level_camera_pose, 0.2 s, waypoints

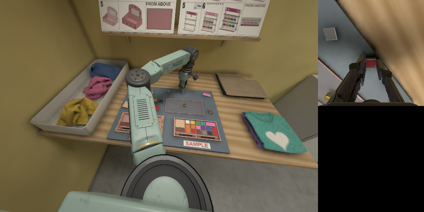R 173 505 598, 0 100 0, 69 0 72, 24. Base. Camera 1343, 0 76 65, 100 0 0
R543626399500600500569500572024 B500500500

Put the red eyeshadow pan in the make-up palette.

R543623399500600500569500572000
